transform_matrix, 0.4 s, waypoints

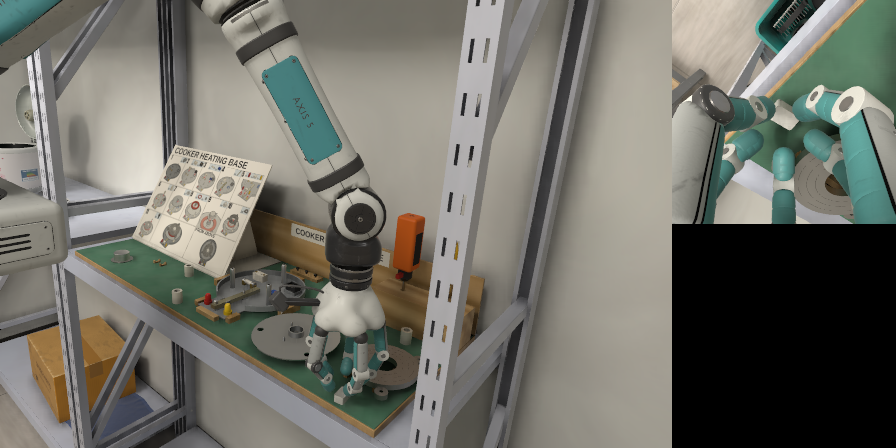R 412 -381 55, -1 0 -100, 98 -20 0, 33, tips 0 -24 147, 23 -8 146, 14 19 147, -14 20 146, -23 -8 147. Base. Camera -56 -703 451, 77 58 -28, 62 -78 6
matrix: 0.204 0.979 -0.005 0.412 0.979 -0.204 -0.001 -0.381 -0.002 -0.005 -1.000 0.055; gripper: 0.033; thumb: 0.000 -0.024 0.147; index: 0.023 -0.008 0.146; middle: 0.014 0.019 0.147; ring: -0.014 0.020 0.146; little: -0.023 -0.008 0.147
base: 0.000 0.000 0.000

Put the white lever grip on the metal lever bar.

matrix: 0.197 0.980 -0.005 0.413 0.980 -0.197 -0.002 -0.382 -0.003 -0.005 -1.000 0.029; gripper: 0.032; middle: 0.014 0.020 0.147; ring: -0.015 0.020 0.146
